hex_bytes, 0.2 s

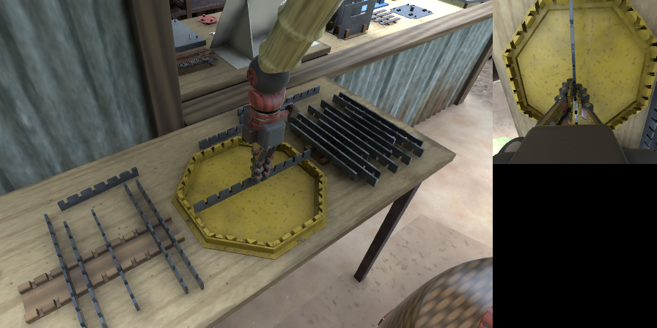R 48 589 576, -2 100 -2, -58 0 81, 6. Base. Camera 662, 2 69 72, 100 -3 0

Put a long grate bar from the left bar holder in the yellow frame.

7FA802801800800800FFC800800800
